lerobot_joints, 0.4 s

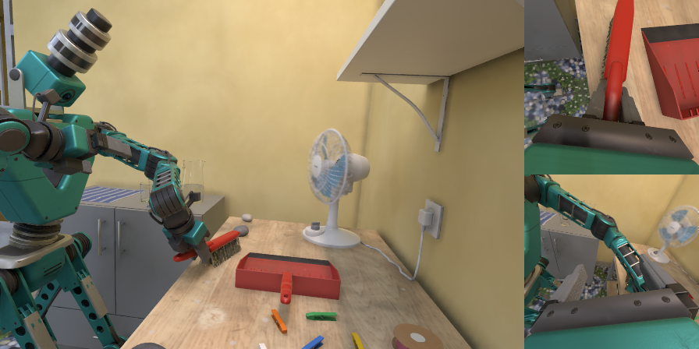R joints 20 38 13 134 -69 83 -47, 327 -143 295, 16 95 -27, 91 -4 41, 94. L joints 76 -16 -91 49 -128 109 133, 506 -20 44, 20 56 -81, 94 -33 0, 26. Torso joints 152. Camera 734 -736 371, -11 98 -14, 99 12 6
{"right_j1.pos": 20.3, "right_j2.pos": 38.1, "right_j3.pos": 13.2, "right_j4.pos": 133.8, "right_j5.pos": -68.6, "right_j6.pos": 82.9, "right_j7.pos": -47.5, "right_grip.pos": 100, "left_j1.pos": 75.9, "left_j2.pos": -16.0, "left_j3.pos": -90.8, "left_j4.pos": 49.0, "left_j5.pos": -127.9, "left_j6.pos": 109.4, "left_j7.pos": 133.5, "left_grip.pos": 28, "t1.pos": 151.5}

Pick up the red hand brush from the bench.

{"right_j1.pos": 19.9, "right_j2.pos": 38.0, "right_j3.pos": 13.4, "right_j4.pos": 133.9, "right_j5.pos": -68.7, "right_j6.pos": 82.9, "right_j7.pos": -47.8, "right_grip.pos": 100, "left_j1.pos": 87.5, "left_j2.pos": -6.6, "left_j3.pos": -97.4, "left_j4.pos": 66.6, "left_j5.pos": -112.2, "left_j6.pos": 111.0, "left_j7.pos": 139.7, "left_grip.pos": 0, "t1.pos": 153.6}
